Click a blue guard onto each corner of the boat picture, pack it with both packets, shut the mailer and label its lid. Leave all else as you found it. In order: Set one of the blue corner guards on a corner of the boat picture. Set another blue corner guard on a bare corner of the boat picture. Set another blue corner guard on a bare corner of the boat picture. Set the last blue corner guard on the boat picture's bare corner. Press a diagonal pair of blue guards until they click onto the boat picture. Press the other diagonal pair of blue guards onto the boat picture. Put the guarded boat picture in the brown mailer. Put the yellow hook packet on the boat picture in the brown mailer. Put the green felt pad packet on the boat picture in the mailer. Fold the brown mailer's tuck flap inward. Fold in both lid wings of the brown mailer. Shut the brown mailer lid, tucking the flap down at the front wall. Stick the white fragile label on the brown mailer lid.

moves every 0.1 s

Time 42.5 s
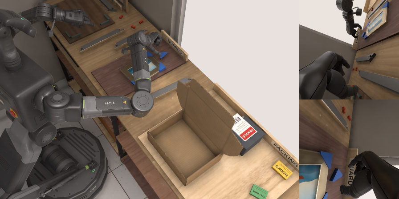C556 R511772510561579502496501600035t515513624i515581626m506544574r490540566l478539559e490749409 L418756536540581542408534520034t515487624i515419625m506457575r490460566l478461559e312762543

R500500498501500499500
hold
hold
hold
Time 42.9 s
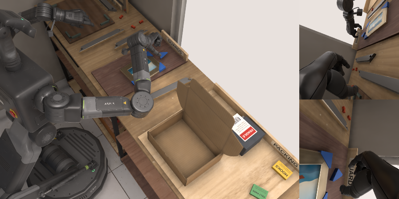C556 R511772510562579502496500600035t515513624i515581626m506544574r490540566l478539559e490750409 L417756535540581542408534520034t515487624i515419625m506457575r490460566l478461559e312762543

R502512499
R504524499
R504527499
R501519500e499505499
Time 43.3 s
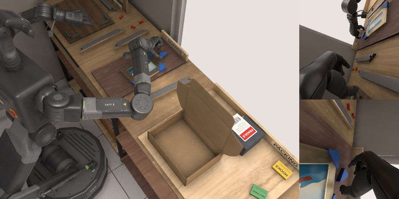C556 R513780510562579502496500600035t515513624i515581626m506544574r490540566l478539559e490753408 L417756535540581542408534520034t515487624i515419625m506457575r490460566l478461559e312762543

R499510500500500500500
hold
hold
Rt500503500i500497500
Rt500506500i500495500
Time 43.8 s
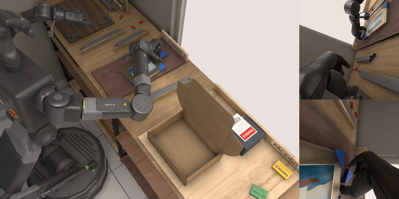C556 R513783510562579502496500600034t515513624i515580626m506544574r490540566l478539559e490753408 L417756535540581542408535520034t515487624i515419625m506457575r490460566l478461559e312762543

Ri500495500
Rt500505500i500494500
Rt500504500i500494500
Ri500493500
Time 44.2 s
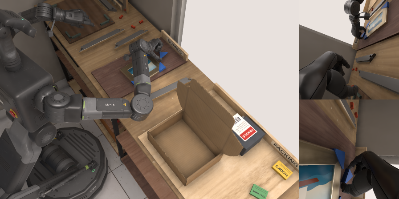C556 R513783510562579502496500600025t515519624i515574626m506544574r490540566l478539559e490753408 L417756535540581542408535520034t515487624i515419625m506457575r490460566l478461559e312762543

Rt500501500i501496499
Rt500505499i501494498m500500498r500501498l500501498
R500497499t500506499m500500497r500500497l501500497
R499490499t500508499i500494499m500500497l501501497
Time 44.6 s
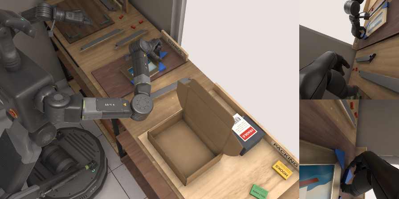C556 R513783510562579502496500600025t515518624i515572625m506544572r490541564l478539557e490753408 L417756535540581542408535520034t515487624i515419625m506457575r490460566l478461559e312762543

R497481497m500500497r500500497l501501498
R487475490499496500500t501507499m500500497r500500497l500501498
R477473482498491499500
R468476474497486498500m500500497r500501498l500501498
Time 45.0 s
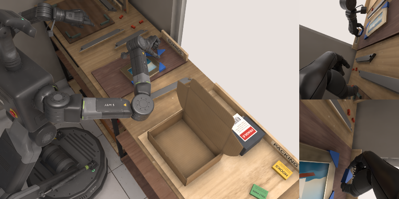C556 R508774507562578505490502599024t515519624i515573625m506544569r490540561l479540555e491750405 L418756535540581542408535520034t515487624i515419625m506457575r490460566l478461559e312762543

R463483470497484498500
R460490469496484497500
R458495470496484497500
R455499473496483496500e500493477
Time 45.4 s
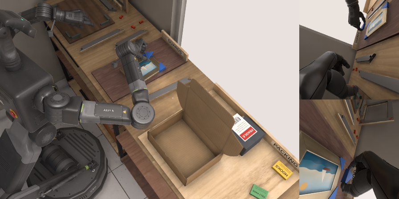C556 R492769495563576516468507595024t516519624i515573625m507544567r490541560l478541554e492747393 L417756535540581542408535520034t515487624i515419625m506457575r490460566l478461559e312762543

R454504475496483496500
R453507477496485498500
R453509478496487500500
R454510480496488502500
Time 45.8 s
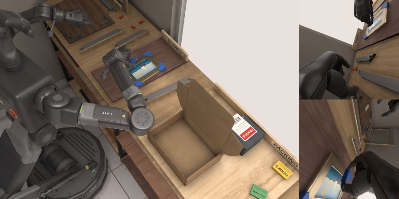C556 R474771486562574525449513585024t516519624i515573625m507544567r490541560l478541553e492746387 L417756535540581542408535520034t515487624i515419625m506457575r490460566l478461559e312762543

R457511482496490504500
R472507489497494503500
hold
hold
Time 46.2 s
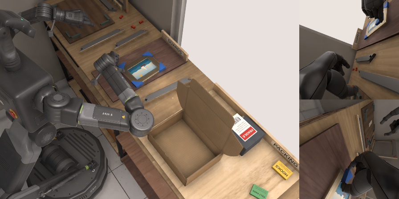C556 R462775481557577528441515579024t516519624i515573625m507544567r490541560l479541553e491747386 L417756535540581542408534520034t515487624i515419625m506457575r490460566l478461559e312762543

R500499500
Rt499506499i501493499r500501499
hold
R499500499 L503499498500501501500
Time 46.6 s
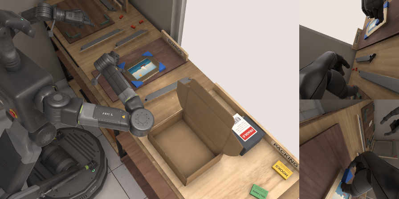C556 R462775481557578528441515579024t515519624i515573625m507544567r490542559l479541553e491747386 L418756535540581542408534520034t515487624i515419625m506457575r490460566l478461559e312762543

R499507500500500497500 L520503494500503505500
R499514501500500495500 L539507488501505509500
R499515501500500496500 L551509484501506511500
R500511500500500498500 L552509484501506512500
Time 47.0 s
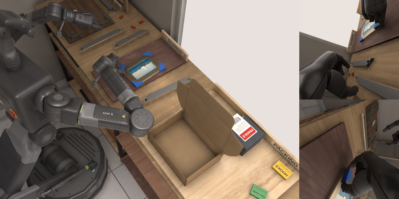C556 R462779482560575528442518579024t514519624i515573625m507544567r490542559l479541553e491750388 L431759532533585541407525526034t515487624i515419625m506457575r490460566l478461559e330762545

R501506499 L551509484501506512500
R502502498t501505500i501495500 L550508484501506511500
R502499499t500502500i500498500 L550508484501506511500
Rt500499500i500501500 L551509484501506511500
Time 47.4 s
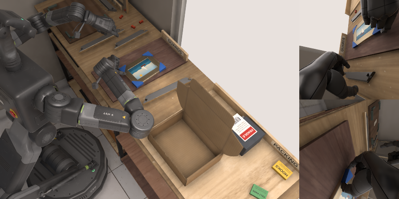C556 R463781481561575528442518579025t515519624i515573626m507544567r490542559l479541553e491750387 L452763526521589539406508534034t515487624i515419625m506457575r490460566l478461559e355756541

R500499500t500499500 L551509485501506511500
Rt500498500i500502500 L550509485501506511500
Rt500497500i500502500 L550509485501506511500
R499498499i500503500 L549509485501506510500e548472464
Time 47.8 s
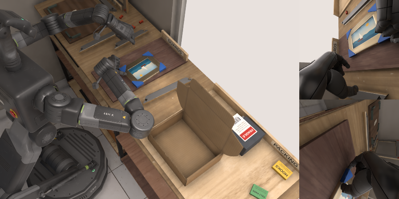C556 R463781482561575528442518579027t514517624i515575626m507544567r490542559l479541553e491750387 L470767520511591539409493541034t515487624i515419625m506457575r490460566l478461559e377748529

R498495500t500499500m500500502r500500502l500500502 L543508487500506509500e541468464
R498491500m500500505 L536506489500505507500e537469462
R498488500t500499500i500502500m500500506 L530505492500504506500e533472458
R500483499500501501500t500497500i500503500m500500505r500500502l500500502 L520502495e522480469
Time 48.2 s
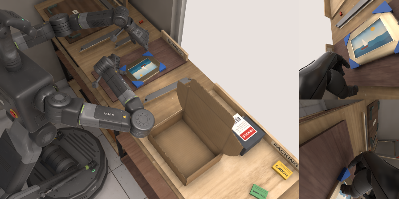C556 R463779481561575528442518579030t514516624i515578626m507543571r490542561l478541555e491749387 L489771514500592539415480548034t515487624i515419625m506457575r490460566l478461559e393735513

R502480496499503503500
R506483492497508506500t501498500r500500502 L499499501500500499500
R510489488496512510500m500500501r500500502l500500502
R512494485496513512500
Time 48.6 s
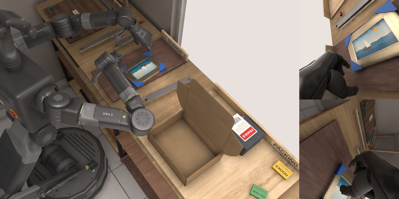C556 R465773479558579522447517583034t515513624i515580626m506543574r490542563l478541557e492745386 L491772514500592539415479549034t515487624i515419625m506457575r490460566l478461559e395733511

R513496485496513512500r500499501 L499499499
R512497485495512511500r500499501l500499501
R512498486495512511500
R512498486496512511500r500499501
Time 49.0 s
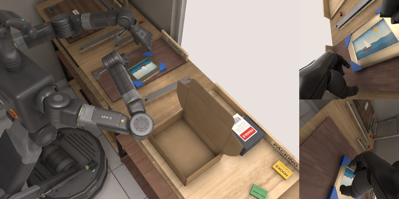C556 R471772471544590505461514591034t515513624i515580626m506543574r490541565l478540559e491743380 L491772514500592539415479549034t515487624i515419625m506457575r490460566l478461559e395733511

R512498486496513511500r500499501l501499500
R512497486496512510500
R512498486496512510500l501499501
R512498486496512511500e497493486
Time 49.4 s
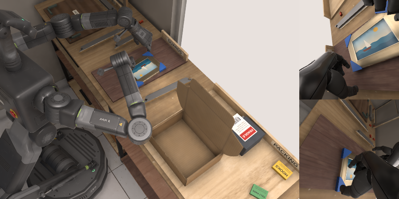C556 R476772465530595494475514596034t515513624i515580626m506543574r490540566l479539559e490742374 L491772514500592539415479549034t515487624i515419625m506457575r490460566l478461559e395733511

R512498485495513511500
R512497485495513511500
R512498486496512511500
R513498485496512511500
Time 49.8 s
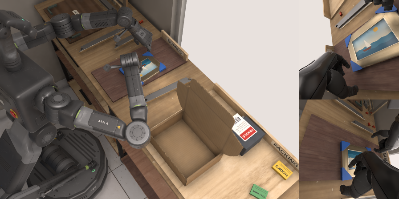C556 R481772459512598484490518598034t515513624i515580626m506543574r490540566l479539560e488740369 L491772514500592539415479549034t515487624i515419625m506457575r490460566l478461559e395734511

R512498486496512510500
R507498491497508507500
R502499496
hold
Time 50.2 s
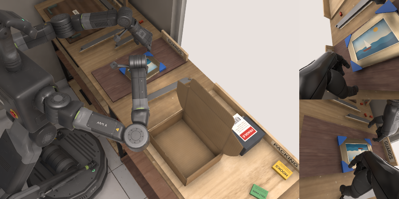C556 R484772455499598479500521598034t515513624i515580626m506543574r490540566l479539560e488739367 L491772514500592539415479549034t515487624i515419625m506457575r490460566l478461559e395734511

hold
hold
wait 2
R498499501 L497499500
hold
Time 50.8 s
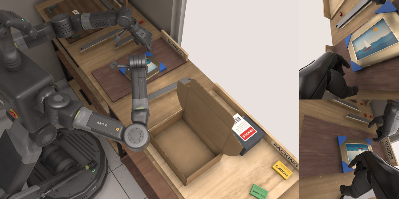C556 R484772455500598479500521598034t515513624i515580626m506543574r490540566l479539560e488739367 L491772514500592539415479549034t515487624i515419625m506457575r490460566l478461559e395734511

hold
hold
R500506497 L498507501
R501513495 L498515503e499502501
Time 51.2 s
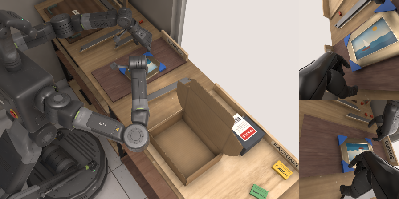C556 R484774454500598479500521598034t515513624i515580626m506543574r490540566l479539560e487739366 L490774514500592539415479549034t515487624i515419625m506457575r490460566l478461559e395734511

R501514495 L498516503e499501501
R500509498 L499510501e500499499
R498505501 L498506499e501500499
R498501503 L498502499e501498499
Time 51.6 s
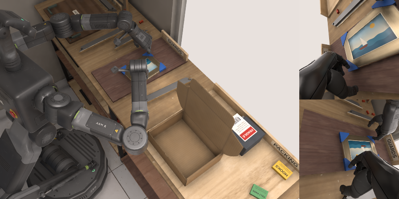C556 R484777454500598479500521598034t515513624i515579625m506543574r490540566l479539560e486739364 L491778515500592539415480549034t515487624i514420625m506457575r490460566l478461559e394734512

R498501504 L498502499
R499501504i501502500
Li501498501
R499500501i500506500
hold
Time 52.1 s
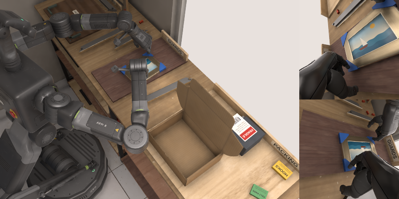C556 R484778455500598479500521598033t515513624i515578625m506543574r490540566l479539560e487740366 L491778515501592539415480549034t515487624i514421625m506457575r490460566l478461559e394734512

Ri500507500
Ri500507500 Li502497500
Li502496500
R499501500i500506501 L498503500
R499504500i499506501 L498507499
R499507500 L498512499e501502499
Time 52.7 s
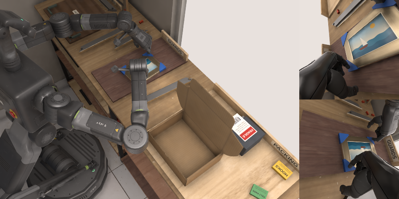C556 R484778455500598480500520598033t515513624i515579625m506543574r490540566l479539560e487740366 L491778514501592539415481549033t515487624i514421625m506457575r490460566l478461559e394734513

R499511500i499507500 L497515499i502495501e501502499
R500514499i500508500 L497518501e501504499
R500516499i500509500 Li503493502
R500517499i500511501 L498517501i504493502
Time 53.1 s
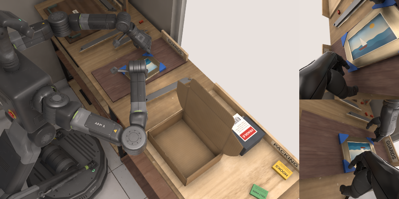C556 R484778456501598483500517598032t515513624i515577624m506543574r490540566l479539560e487740365 L490778514504592539414483548033t515487624i513422625m506457575r490460566l478461559e393733514

R500517499 Li504492502
Ri500514502 Li505492501
Ri500515502 Li505491501
Ri501517502 Li506490501
R500516497i501518501
R500504497i501520501 L499504501i507490501
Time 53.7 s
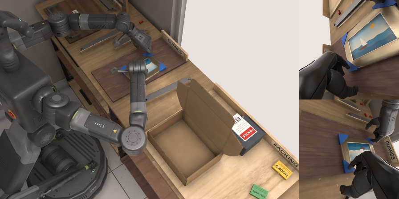C556 R484778456501599484500516599032t515513624i515575625m506543574r490540566l479539560e486740364 L490778514504592539414483548033t515487624i514422625m506457575r490460566l478461559e393734514

R501487498i501521500 L498488501i507489501
R508477506 L491478493498499505500
R517474516i500504499 L480473483496497505500i502495500e491477510
R526482525i499490500 L467481475492494505500i496505500e484479519
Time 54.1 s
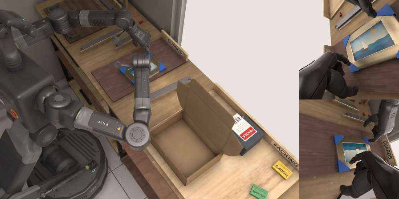C556 R488772458499598479500521598042t515513624i516595625m506543574r490540566l479539560e489740370 L488772512498593536414480547038t515487624i520411626m506457575r490460566l478461559e392729516

R534493531i499487500 L459493468490492505500i495507500e479489524
R539500534500500499500i500490500 L456501466488491506500i496507499e478498524
R542503535i500495500 L457502465488490506500
R542503535 L457502465488490506500
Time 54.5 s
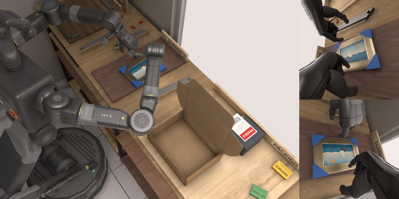C556 R504771472499598479499521598035t515513624i515582625m506543574r490540566l479539560e492741386 L470771498488597521410480539035t515487624i515419625m506457575r490460566l478461559e382725526

R541502534 L457502464488491506500
R529501525 L468501474490493505500
R513500511 L484500488
hold
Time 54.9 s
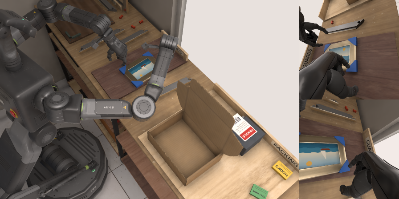C556 R516771482499598479499521598035t515513624i515581625m506543574r490540566l479539560e493741399 L458772487481598508408479533034t515487624i515419625m506457575r490460566l478461559e377727531

L499499498
hold
hold
hold
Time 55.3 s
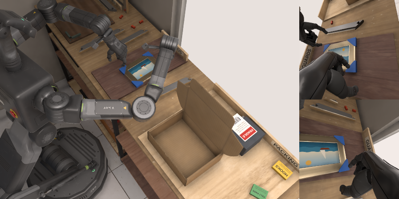C556 R516771481500598479500521598035t515513624i515581625m506543574r490540566l479539560e493741399 L458772487480598507408479533034t515487624i515419625m506457575r490460566l478461559e377727531

L499500501
hold
hold
R499508500 L498508500
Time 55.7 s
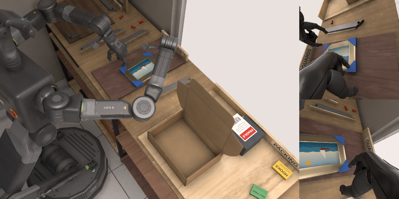C556 R516771482500598479500521598035t515513624i515581625m506543574r490540566l479539560e493741399 L458772487480598507408479533034t515487624i515419625m506457575r490460566l478461559e377727531

R500516500 L498516500
R500517500e500504497 L498517500e500507500
R499511499 L499511501
R498505499 L499505500
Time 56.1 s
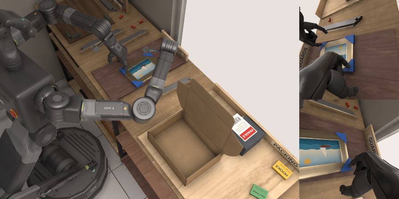C556 R517777482500598479500521598034t515513624i515581625m506543574r490540566l479539560e492743398 L458778487480598507408479533034t515487624i515420625m506457575r490460566l478461559e377730531

R497503499 L499503500
Li500499501
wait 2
Li499497500
hold
R498504499i502501500 L499504501i499496500
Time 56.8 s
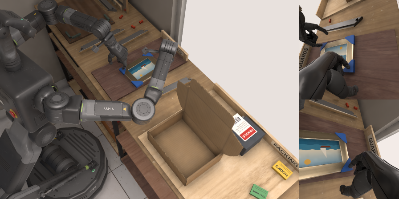C556 R516777482500598481500519598034t515513624i514580625m506543574r490540566l479539560e492743397 L458778487481598507408480534033t515487624i515421625m506457575r490460566l478461559e377730531

R498507499 L499507501
R498510499 L498510501i500495501
R498512499 L498512501i500494501
R498515498 L498515501i500493501
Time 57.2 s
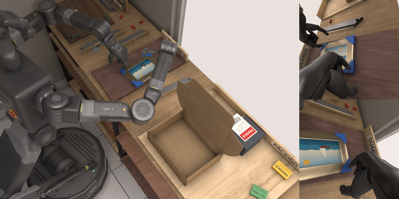C556 R516778482501598482500518598033t515513624i515579624m506543574r490540566l479539560e492744397 L459778487483598506408482534032t515487624i515423625m506457575r490460566l478461559e377731531

R498517498i502503501 L498517502i500492501
R498518498i502504502 L497518502i500490501
L496518502i500488501
Ri502505502 Li500487501
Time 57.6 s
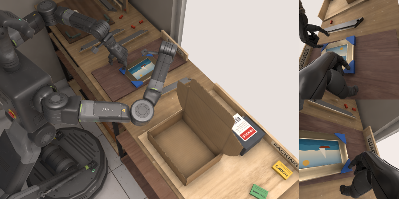C556 R516778482501599484501516599033t515513624i515577625m506543574r490540566l479539560e492744397 L459779486485599506407484533032t515487624i515424625m506457575r490460566l478461559e377732531

Ri502506502 Li500486501
Ri502507502 Li500485501
R498515497i503508502 L497515502i500484501
R498501497i503509501 L497500502i501483501
R498485499495498501500t500499500i503509501 L499485501501500504500t500501500i501482501
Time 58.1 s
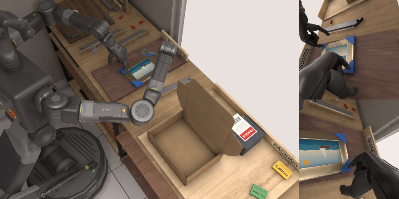C556 R516778482501599483501517599034t515513624i515580626m506543574r490540566l479539560e492744397 L458778487483598506407482533033t515487624i515421625m506457575r490460566l478461559e377731531

R495478506498495501500t500494500i503513499 L507478495500497499500t500506500i501477499
R493475512502491501500t500488500i500512499 L513477488499494493500t500512500i500489498
R488486515505487503500i498506499 L517489481498492489500i499500499e507494493
R488495519507484503500i498500500 L522499478498490486500i499506501
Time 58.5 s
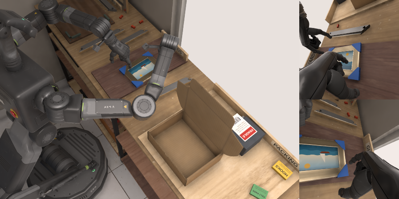C556 R514770486500599485489515598051t515503625i517595626m506543574r490540566l479539560e492742401 L464771483491599504404490527053t515497624i515401625m506457575r490460566l478461559e379728530

R489503521508483504500t500498500 L525506478497489484500i500506501
R490504523509483504500 L526508477497489484500
R489504522509484504500 L526508477497489484500i500502500
R489503522508484503500 L524506478497490485500
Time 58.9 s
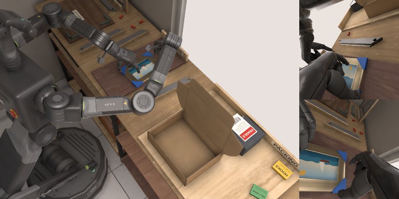C556 R510772495497600496465502594052t515501625i516592626m506543574r490540566l479539560e491745409 L476774473512599500401512511052t515499624i515407626m506457575r490460566l478461559e383731525

R489503521508483503500 L515503485498493489500
R489503522509483503500
R489503522508484503500
R489503522508483503500
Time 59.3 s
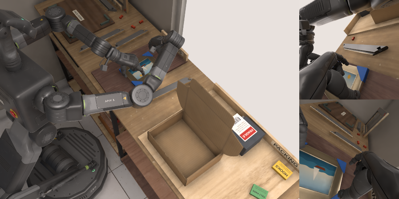C556 R506774505492599507444490582052t515501625i516592626m506543574r490540566l479539560e488747419 L481775470521598500402521505052t515499624i515408625m506457575r490460566l478461559e386734523

R490503522508483504500
R491503520508485504500
R493502513505490502500
hold
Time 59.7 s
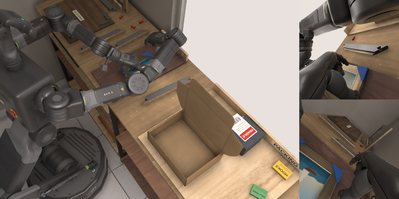C556 R503775513485598514430479568052t515501625i516592626m506543574r490540566l479539560e484745432 L481775470521598500402521505052t515499624i515408625m506457575r490460566l478461559e386734523

hold
hold
hold
hold
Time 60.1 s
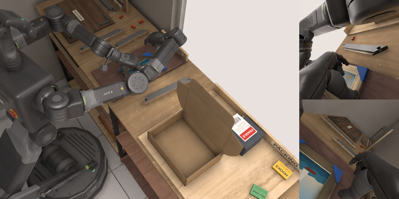C556 R503775513485598514429479567052t515501625i516592626m506543574r490540566l479539560e483745432 L481775469521598500402521505052t515499624i515408625m506457575r490460566l478461559e386734523

R501507497500502500500 L495507504499501500500
R503513494500504500500 L492513506
R502514494 L493514505499501500500e494507506
R499509497 L497509502
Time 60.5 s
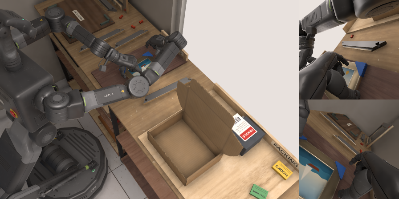C556 R504779511485598515432479570052t515501625i516592626m506543574r490540566l479539560e484748429 L479780471521598498402521506052t515499624i515408625m506457575r490460566l478461559e384737525

R496504497 L501504502
R494501496 L503501503
R493499496e503502491 L504499504
R494499496500501500500 L503499505500501500500
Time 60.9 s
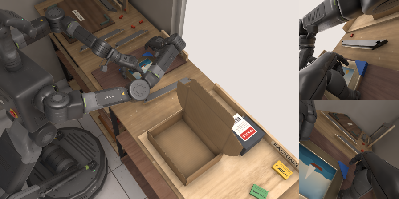C556 R502781510485598515431479570052t513501624i516592626m506543574r490540566l479539560e485750427 L480781472521598498402521506053t515500624i515408625m506457575r490460566l478461559e384737525

R501499492500506500500 L496499513500503500500
R507499488500511500500t504500500 L490499522500505500500t498496500
R510499483499514499500 L487499528501506501500
R508499482499515500500t507501500 L489499529501506501500t496494501
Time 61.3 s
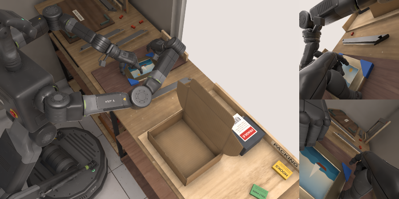C556 R505781506488598516440480578054t511500624i516592626m506543574r490540566l479539560e488752418 L477781479520598497403520512055t518503624i515408625m506457575r490460566l478461559e379737529

R506499481499515500500 L492499529500506500500t495493501
R503499481499514500500t508503501 L495499529500507500500t495492501
R499499481499514500500t508503501 L498499529500507500500t496491501e489497508
R497499480499515500500t509504501 L501499529500506500500t497490501
